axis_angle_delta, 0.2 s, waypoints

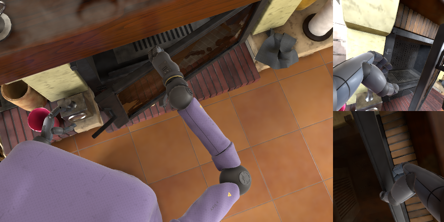R 688 -50 574, 65 10 -75, 35 85 41, 21, tips 18 21 105, 26 57 106, 7 57 106. L 399 200 438, 64 -55 -53, -74 -61 -27, 41, tips 17 -12 105, 26 -69 107, 7 -69 107. Camera 299 -204 1615, 21 7 -98, 36 -93 1

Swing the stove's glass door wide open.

right position: -2.3 -3.8 0.3; rotation: -0.57 0.15 0.81 3.1; gripper: 0.6; thumb: 0.1 2.4 -0.8; index: 0.0 -1.6 -0.6; middle: 0.0 -0.8 -0.2
left position: 0.7 -0.6 -0.7; rotation: -0.25 0.74 -0.63 0.8; gripper: 4.1; thumb: 0.0 0.0 0.0; index: 0.0 0.0 -0.1; middle: 0.0 0.0 0.0
